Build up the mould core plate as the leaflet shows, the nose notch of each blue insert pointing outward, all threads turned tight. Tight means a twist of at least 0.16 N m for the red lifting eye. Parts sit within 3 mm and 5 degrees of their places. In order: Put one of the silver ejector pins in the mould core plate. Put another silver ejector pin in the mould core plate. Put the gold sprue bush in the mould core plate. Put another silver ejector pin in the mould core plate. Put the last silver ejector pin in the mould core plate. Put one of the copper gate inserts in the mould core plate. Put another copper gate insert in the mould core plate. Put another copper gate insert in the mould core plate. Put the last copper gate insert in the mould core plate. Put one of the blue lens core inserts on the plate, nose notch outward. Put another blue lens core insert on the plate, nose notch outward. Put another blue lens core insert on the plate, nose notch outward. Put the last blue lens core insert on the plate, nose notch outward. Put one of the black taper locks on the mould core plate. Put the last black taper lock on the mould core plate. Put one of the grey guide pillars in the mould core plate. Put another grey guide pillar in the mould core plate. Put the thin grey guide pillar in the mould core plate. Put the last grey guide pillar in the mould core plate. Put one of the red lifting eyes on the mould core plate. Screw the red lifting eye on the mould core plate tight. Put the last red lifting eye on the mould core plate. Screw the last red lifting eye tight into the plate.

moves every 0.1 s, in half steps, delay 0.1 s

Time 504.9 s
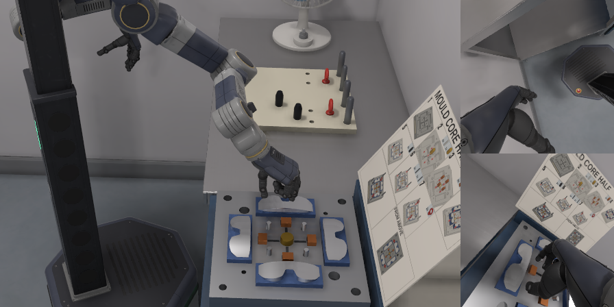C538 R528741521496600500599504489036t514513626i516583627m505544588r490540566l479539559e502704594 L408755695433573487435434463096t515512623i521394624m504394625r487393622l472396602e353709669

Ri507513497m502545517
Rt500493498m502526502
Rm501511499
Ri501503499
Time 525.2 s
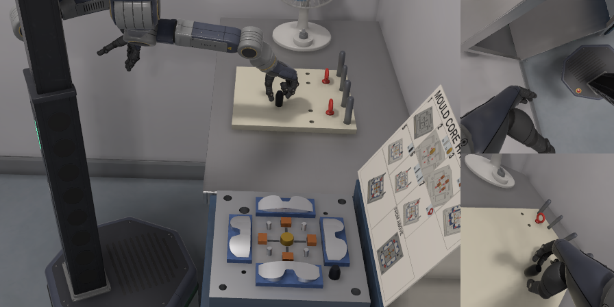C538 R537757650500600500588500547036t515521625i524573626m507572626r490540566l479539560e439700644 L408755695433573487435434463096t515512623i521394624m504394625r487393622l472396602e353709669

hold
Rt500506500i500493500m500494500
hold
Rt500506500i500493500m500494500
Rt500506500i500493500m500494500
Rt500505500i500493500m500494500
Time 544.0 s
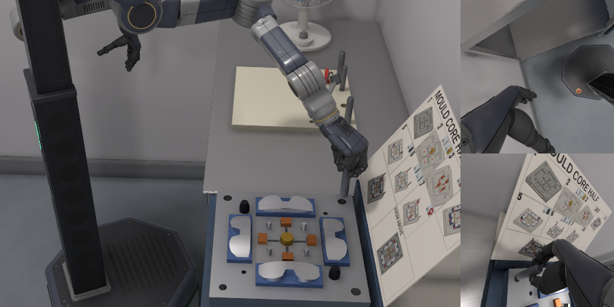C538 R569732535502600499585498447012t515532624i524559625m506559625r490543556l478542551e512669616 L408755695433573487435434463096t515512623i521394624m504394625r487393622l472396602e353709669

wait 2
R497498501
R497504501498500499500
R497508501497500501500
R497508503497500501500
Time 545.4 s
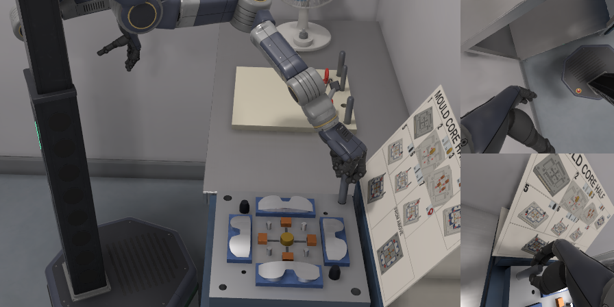C538 R568737535500600496585497447012t515532624i524559625m506559625r490543556l478542551e511673617 L408755695433573487435434463096t515512623i521394624m504394625r487393622l472396602e353709669

R497504501
R498506499
R498506499
R496508500
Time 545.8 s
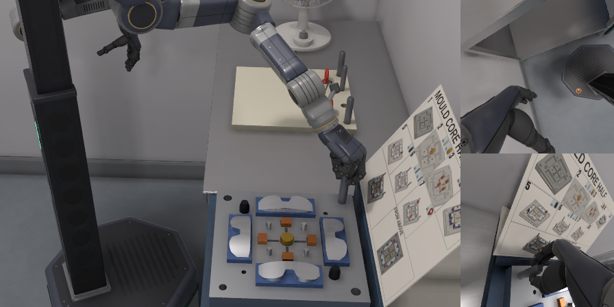C538 R568739535501600496585497447012t515532624i524559625m506559625r490543556l478542551e511674616 L408755695433573487435434463096t515512623i521394624m504394625r487393622l472396602e353709669

R496508500t500515495i498491497
R497506501
R498506499e501498496
R498506499
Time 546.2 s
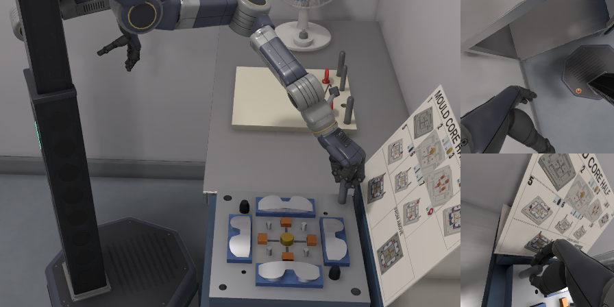C538 R568741535500600496585497447012t514532624i524559625m506559625r490543556l478542551e511675616 L408755695433573487435434463096t515512623i521394624m504394625r487393622l472396602e353709669

R497504501
hold
hold
hold
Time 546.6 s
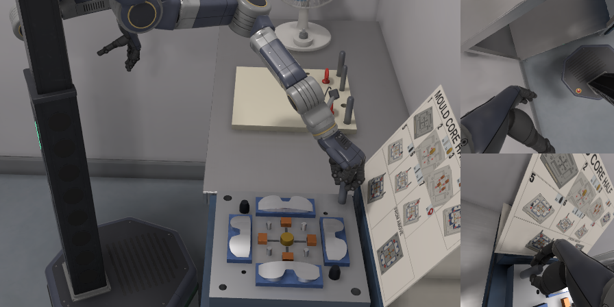C538 R568743535501600496585497447012t513532624i524559625m506559625r490543556l478542551e511675616 L408755695433573487435434463096t515512623i521394624m504394625r487393622l472396602e353709669

hold
R498500499t501507498i499495499m500497499
R498502499t501500500i500499500m500499500
Rt500499500i500502500m500502500
R497498501t500498500i500503500m500503500
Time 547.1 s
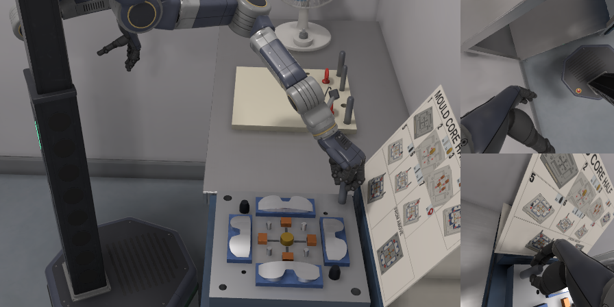C538 R568743535501600496585497447014t513531624i524559626m506559626r490543556l478542551e511675616 L408755695433573487435434463096t515512623i521394624m504394625r487393622l472396602e353709669

R497484501t500497500i500504500m500504500
R497464501t500492500i500509500m500510500r500499502l500499501
R499446508500498500500t501493500r500497503l501497503
R503436520500496500500t501496500r500499505l500499504e501460518
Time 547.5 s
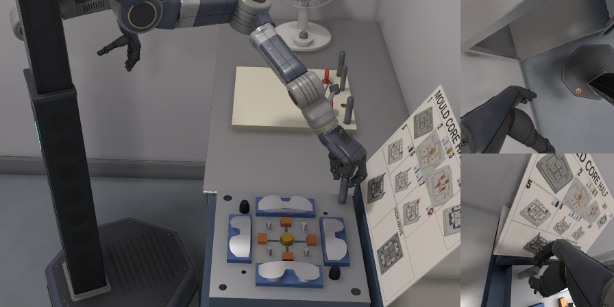C538 R568738535501600496585497447026t513526624i524567626m506567626r490542557l478541551e511674616 L409755695433573487435434463096t515512623i521394624m504394625r487393622l472396602e353709669

R508450555502488501500t501499500r500499503l500499503e491464533
R512470587502478501500m501500500r499501505l500500506e476478549
R517484602500474500500t501500500r500499505
R518494606502474501500r500499505
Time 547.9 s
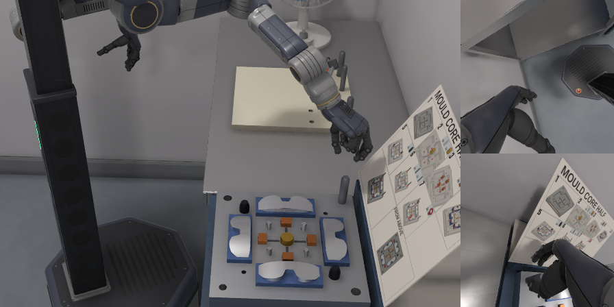C538 R571728550501600496591498458032t514523624i524570626m506571626r490541562l478539557e508667624 L408755695433573487435434463096t515512623i521394624m504394625r487393622l472396602e353709669

R516500606501474503500e464498548
R518502604501476503500e466494542
R518504604502476501500e469496535
R518506604502474501500e467496534
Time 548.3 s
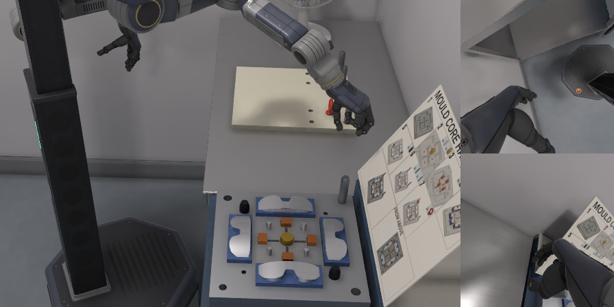C538 R575729573500600497597499476032t515523624i524570626m507570626r490540566l478540559e500666635 L408755695433573487435434463096t515512623i521394624m504394625r487393622l472396602e353709669

R518506604502474501500e469502529
R518506604502474501500e473502524
R518508604502474501500e474500522
R517510604503474499500e481502516
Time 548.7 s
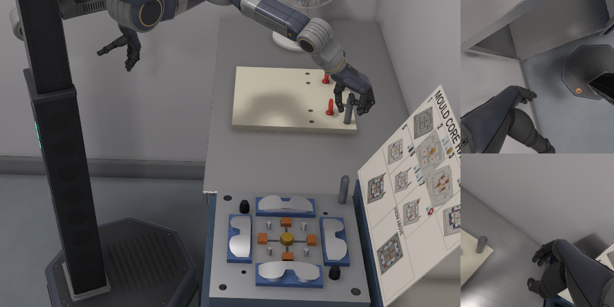C538 R579730597500600498600500496032t515523624i524570626m507570626r490540566l478540559e493666641 L408755695433573487435434463096t515512623i521394624m504394625r487393622l472396602e353709669

R517514602503476499500e485506511
R516518599502476501500e489510506
R515520586502478501500e495510502
R513524570503482499500e498512499
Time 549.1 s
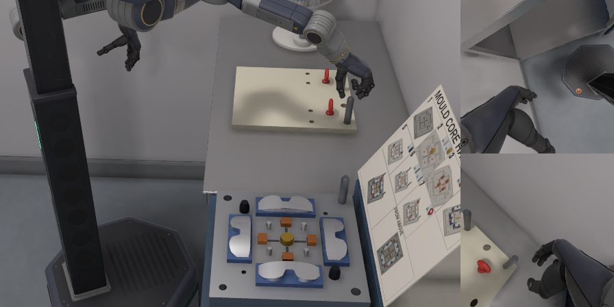C538 R583734620500600499599501515032t515523624i524570626m507570626r490540566l478540559e489667644 L408755695433573487435434463096t515512623i521394624m504394625r487393622l472396602e353709669

R507526546503490499500
R503526525502494501500
R499516508
hold
